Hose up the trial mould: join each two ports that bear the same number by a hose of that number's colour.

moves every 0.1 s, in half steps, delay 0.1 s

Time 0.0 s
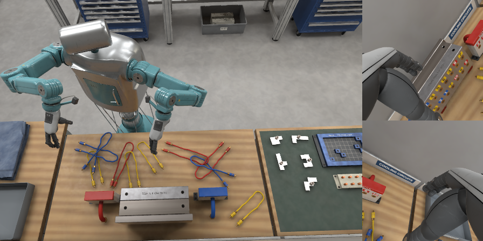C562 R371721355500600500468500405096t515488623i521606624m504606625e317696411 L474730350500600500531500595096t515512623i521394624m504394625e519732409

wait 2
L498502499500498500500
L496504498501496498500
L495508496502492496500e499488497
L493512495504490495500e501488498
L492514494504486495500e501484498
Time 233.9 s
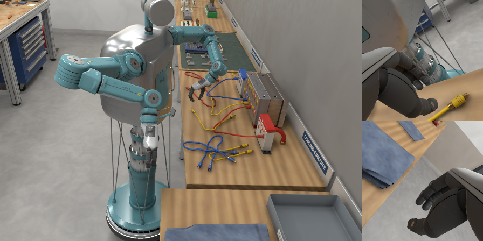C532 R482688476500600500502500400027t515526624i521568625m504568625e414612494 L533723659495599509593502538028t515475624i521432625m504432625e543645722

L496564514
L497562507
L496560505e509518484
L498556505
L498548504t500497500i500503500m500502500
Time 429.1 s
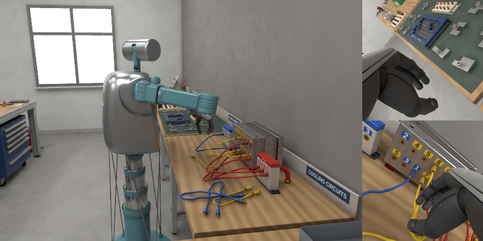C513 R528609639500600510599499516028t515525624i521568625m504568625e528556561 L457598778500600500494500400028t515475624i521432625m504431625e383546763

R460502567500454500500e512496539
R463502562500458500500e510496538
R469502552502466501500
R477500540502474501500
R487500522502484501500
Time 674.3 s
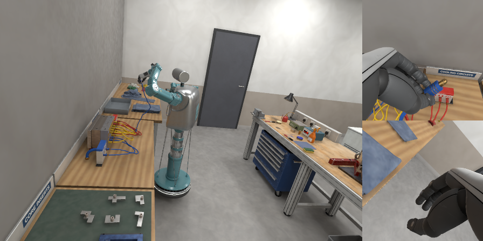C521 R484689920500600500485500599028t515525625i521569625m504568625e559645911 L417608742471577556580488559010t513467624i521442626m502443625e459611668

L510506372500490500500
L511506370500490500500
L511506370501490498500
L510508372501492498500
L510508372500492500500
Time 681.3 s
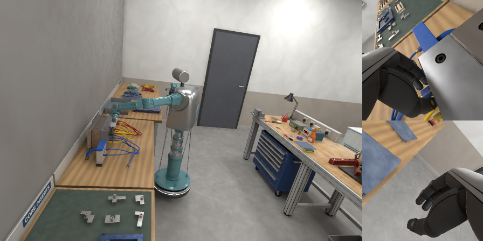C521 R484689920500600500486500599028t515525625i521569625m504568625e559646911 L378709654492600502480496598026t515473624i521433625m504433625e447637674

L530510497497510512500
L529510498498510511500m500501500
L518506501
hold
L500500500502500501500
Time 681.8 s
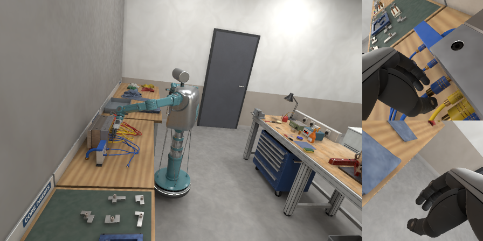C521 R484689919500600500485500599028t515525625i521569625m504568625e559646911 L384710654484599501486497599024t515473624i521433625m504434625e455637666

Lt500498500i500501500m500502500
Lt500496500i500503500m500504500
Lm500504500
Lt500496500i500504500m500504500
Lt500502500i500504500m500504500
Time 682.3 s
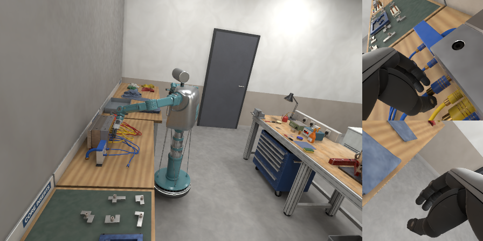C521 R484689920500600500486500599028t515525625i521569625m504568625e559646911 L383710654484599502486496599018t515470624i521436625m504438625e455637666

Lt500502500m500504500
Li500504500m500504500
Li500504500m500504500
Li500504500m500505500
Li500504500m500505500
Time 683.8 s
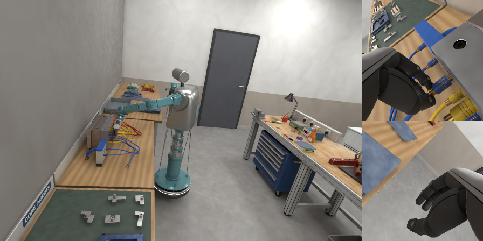C521 R484689919500600500485500599028t515525625i521569625m504568625e559646911 L384711654484599502486496599003t514468624i522449625m504451625e456637666

Lt507456476m502517490
Li496530483m502518490
hold
L497498501501498498500
L495498497501498491500t508454475i496531482e482490515
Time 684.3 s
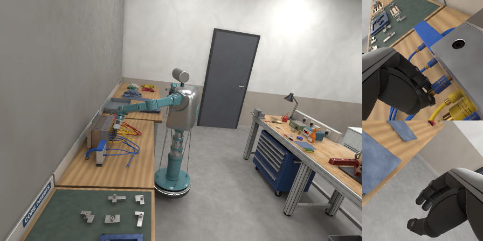C521 R484689920500600500485500599028t515525625i521569625m504568625e559646911 L384711654484599502486496599003t514468624i522449626m504452626e455637666

L492496493503500483500
L487492495
L483494497
L478494499
L472494500500500504500
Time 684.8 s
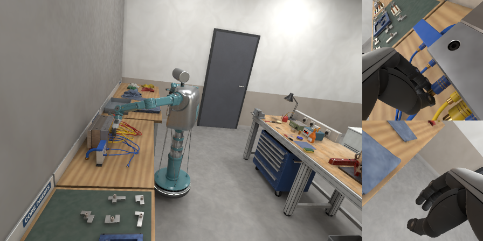C521 R485689920500600500485500599028t515525625i521569625m504568625e559646911 L383710654493600503487496599003t513468624i521450626m504452626e451636670

L469494501
L471494502500500504500
L472492504
L476494502
L489498498501498503500
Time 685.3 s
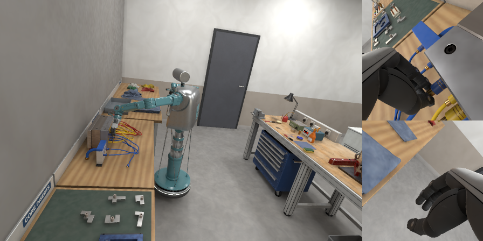C521 R485689919500600500485500599028t515525625i521569625m504568625e559646911 L382710653492600503487496599003t512468624i521449626m504451626e450636671

L505502496500498500500
L505502496
hold
hold
Lt508456478m502517490
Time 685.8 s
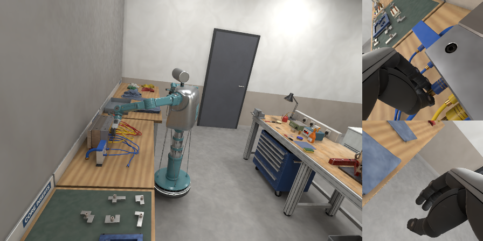C521 R484689920500600500486500599028t515525625i521569625m504568625e559646911 L382710653492600503487496599002t513468624i521450626m504451626e451636670

L501498498501500498500t506464484i498520489m501509493
L509480501t504487496i499499498m500492499
L524460502498500499500t502505500i501484500m501487498
L556448507496502500500t503509501i500485499m501482500
L581442515496506500500t500510501i500484500m502484500
L597454529497520498500t500506501i500493500m501492501
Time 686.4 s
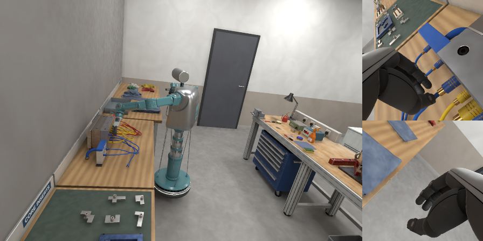C521 R484689920500600500485500599028t515525625i521569625m504568625e559646911 L390702654493600501488498599021t515472624i521436625m503436625e462633662

L602460539499536495500
L608464549500550493500
L610468553500556493500i500501500
L609474555500556493500e615538477
L600480551499554495500e609538487
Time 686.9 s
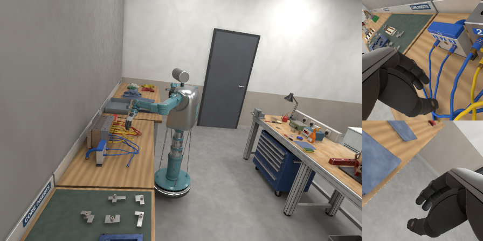C521 R484689920500600500486500599028t515525625i521569625m504568625e559646911 L418692665497600501526500597029t515475625i521432625m504431625e491639651

Re500494500 L576486540499544495500e586532495
L550490525499532495500
L523496511500518496500
L507500504
hold
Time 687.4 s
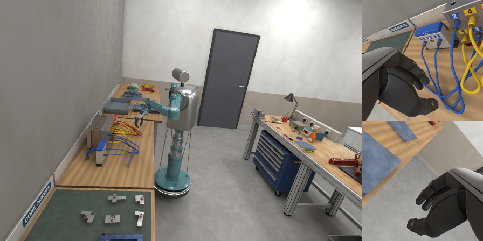C521 R484689920500600500485500599028t515525625i521569625m504568625e559645911 L432689672500600500553500585029t515475625i521432625m504431625e505644650

hold
hold
B500502501
L500500500 B500508504
B501515508
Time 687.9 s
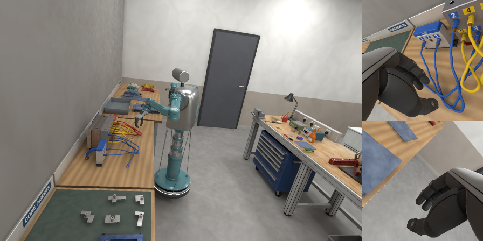C521 R483689919500600500485500599028t515525625i521569625m504568625e558645910 L432689671500600500552500585029t515475625i521432625m504431625e505644649

B501521512
B501527515
B501533518
B501538521
B501543524
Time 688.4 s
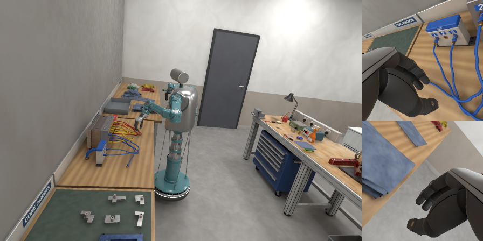C521 R471689900500600500479500598028t515525625i521569625m504568625e547645896 L436689650500600500547500588029t515475625i521432625m504431625e510644632

B501548527
B502552529
B502556531
B501560534
B501564536
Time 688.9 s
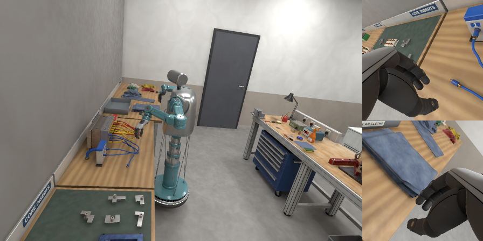C521 R452689865500600500468500595028t515525625i521569625m504568625e528645869 L445689612500600500537500593029t515475625i521432625m504431625e521644603

B501567537
B501569538
B501570539
B501572540
B501573541
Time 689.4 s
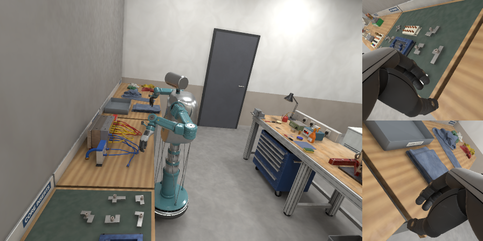C521 R434689815500600500454500589028t515525625i521569625m504568625e508645831 L464689565500600500523500597029t515475625i521432625m504431625e540644567

B501573541
B501573541
B501572540
B501571539
B501569539
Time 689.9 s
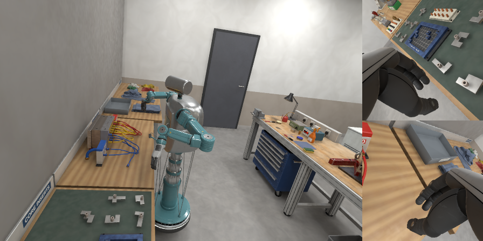C521 R423689762500600500441500581028t515525625i521569625m504568625e493645789 L491689519500600501507499600029t515475625i521432625m504431625e566644533

B501567538
B502564536
B502561534
B501558532
B501554530
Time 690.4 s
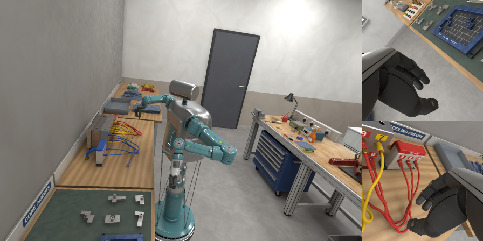C521 R420689714500600500431500572028t515525625i521569625m504568625e486645751 L521689482500600501494499600029t515475625i521432625m504431625e593644506

B501549527
B501544524
B501539522
B502534519
B502528516
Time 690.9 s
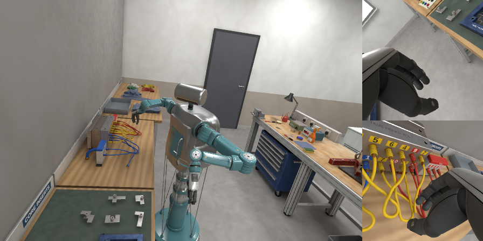C521 R422689682500600500425500566028t515525625i521569625m504568625e484645724 L543689460500600501485499599029t515475625i521432625m504431625e613644491

B501522513
B500516509
B500510506
B500505502
hold
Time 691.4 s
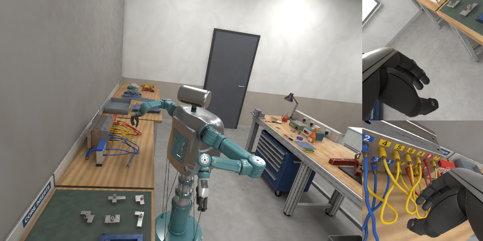C521 R423689671500600500423500563028t515525625i521569625m504568625e484645715 L551689453500600501482499598029t515475625i521432625m504431625e620644486

hold
hold
hold
hold
R492506470499490502500
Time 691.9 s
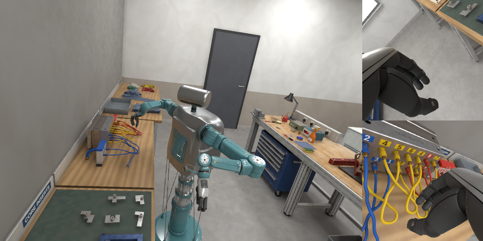C521 R423689671500600500423500563028t515525625i521569625m504568625e484645715 L551689453500600500482500598029t515475625i521432625m504431625e620644486

R485512438496478502500
R479516405495468504500
R480520384493462505500
R485522371493458505500
R496522368491458504500
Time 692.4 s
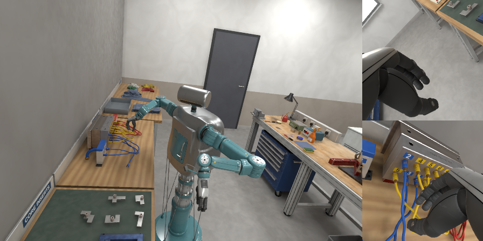C521 R418693646497600495408499539028t515525625i521569625m504568625e466638708 L551689453500600500482500598029t515475625i521432625m504431625e620644486

R509522366491458504500
R518522369489458503500e420472428
R526520381490462501500
R529516399492466502500
R529514422493472500500
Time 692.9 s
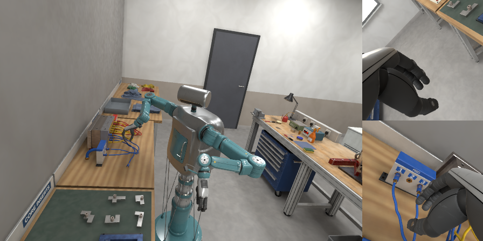C521 R423699613498599487400499504028t515525625i521569625m504568625e446631689 L551689453500600500482500598029t515475625i521432625m504431625e620644486

R523510444493480500500
R513504470496488500500
hold
R500500500
hold
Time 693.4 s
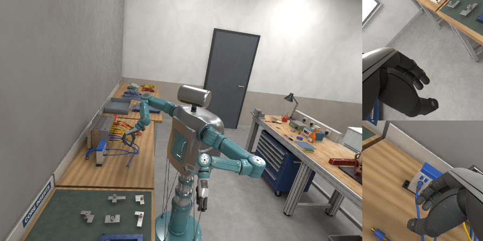C521 R426700606499599484400498494028t515525625i521569625m504568625e443632685 L551689453500600500482500598029t515475625i521432625m504431625e620644486

hold
hold
R499500502
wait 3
R508526498506508501500e480498467
R516552496513514501500
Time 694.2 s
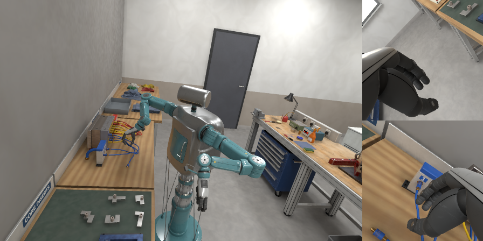C521 R426700606499599484400498495028t515525625i521569625m504568625e442632683 L551689453500600500482500598029t515475625i521432625m504431625e620644486

R515570495512512500500
R508576493507508500500
R505578496e488550465
R500576496502502501500e494552475
R499576495e496548479
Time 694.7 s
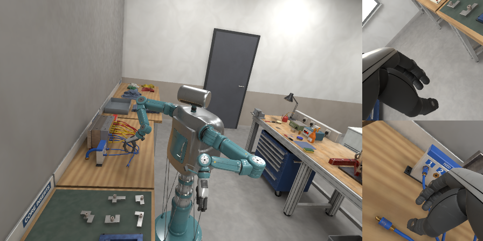C521 R429719605498600492400499503028t515525625i521569625m504568625e436642670 L551689453500600500482500598029t515475625i521432625m504431625e620644486

R500576493e496542472
R499576495e497540473
R499574495e502546480
R499564495e509550489
R500552496
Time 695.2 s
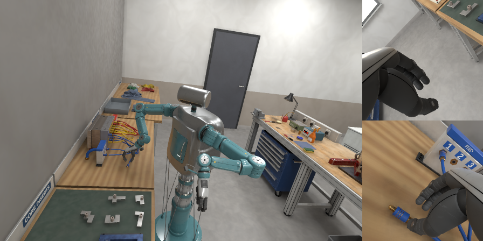C521 R428739603498600493400498503028t515525625i521569625m504568625e436654664 L551689453500600500482500598029t515475625i521432625m504431625e620644486

R499530497
hold
hold
Rt501504500i500497500m500498500
R499502502t501506500i500495500m500495500
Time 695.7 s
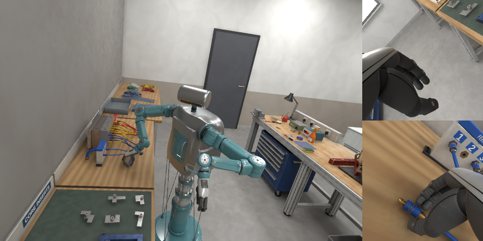C521 R428744603498600492400498503027t514525625i521568625m504568625e437656663 L551689453500600500482500598029t515475625i521432625m504431625e620644486

Ri500495500
Rt501507499i500495500m500495500
Rt500507499i500495500m500495500
Ri500495500m500495500
R500502500t500499500i500499500m500495500
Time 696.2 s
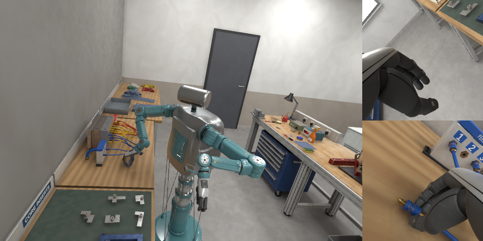C521 R428745603498600492400498503014t515532625i521562626m504560625e437656664 L551689453500600500482500598029t515475625i521432625m504431625e620644486

Rt500499500m500495500
Rt501508498i500493498m500499499
Rt502524491i499484494m500495497
Rt504537483i499476489m501491495
Rt505540479i498474487m501488494
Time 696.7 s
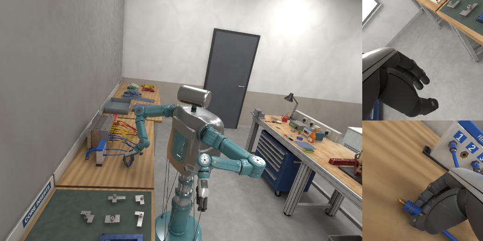C521 R428745603498600492400498503010t515533624i520560625m504558624e437657663 L551689453500600500482500598029t515475625i521432625m504431625e620644486

Rt505538480i500473487
R500502500
R500504500
Rt506538480i499472487m500488494
R500506500
hold
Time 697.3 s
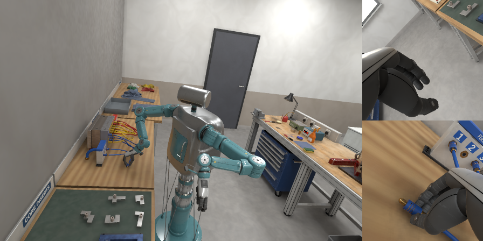C521 R428745603498600492400498503009t515534624i521560625m505557624e437657663 L551689453500600500482500598029t515475625i521432625m504431625e620644486

hold
R500484500
R500460500
R498440499
R500430500498500499500e497460521
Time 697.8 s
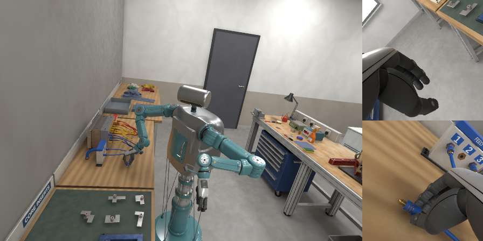C521 R428739603498600492400498503009t515534624i521559626m505558625e437653666 L551689453500600501482500598029t515475625i521432625m504431625e620644486

R499418502498502499500t506539480m500487494e497452521
R498406503498508499500e499452525
R494396506498520499500e500454521
R489390510499532497500e498452511
R485392514499544497500e497452498
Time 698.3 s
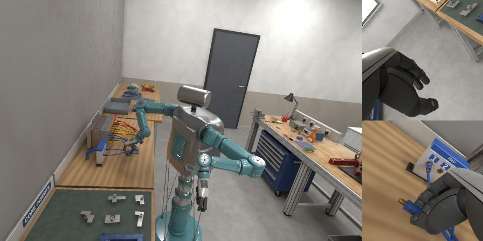C521 R427716604498600490401499513010t514534624i521559626m505558625e436641671 L551689453500600500482500598029t515475625i521432625m504431625e620644486

R478402517499554497500
R474426522498558499500
R467452525500560500500
R462478526500560500500
R460496525498560499500
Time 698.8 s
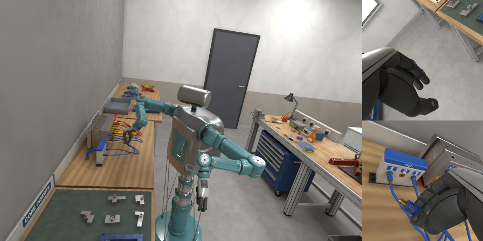C521 R420696609494599491419501559010t514534624i521559626m505558625e435635669 L551689453500600500482500598029t515475625i521432625m504431625e620644486

R457510526498560499500e495504485
R457520526498558499500e495508481
R457536521498554499500e494516478
R459554515499548502500
R462570510499540502500
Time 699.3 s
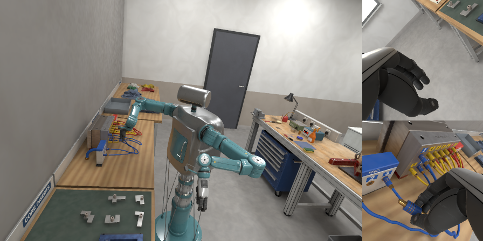C521 R409701616491599492459503591010t514534624i521559626m505558625e434639665 L551689453500600500482500598029t515475625i521432625m504431625e620644486

R466580503500530500500
R472586500500524500500
R476584498499520502500
R479574497499516502500e500534468
R483558497500512500500e499522469
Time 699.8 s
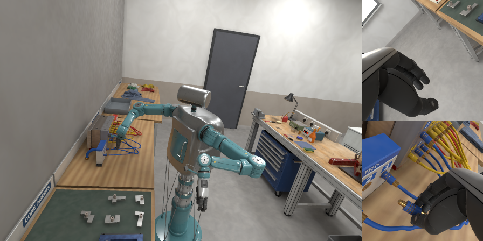C521 R401723616489599494483504599009t513534624i521559626m505558625e433649656 L551689453500600500482500598029t515475625i521432625m504431625e620644486

R491532499e500512484
hold
hold
hold
hold
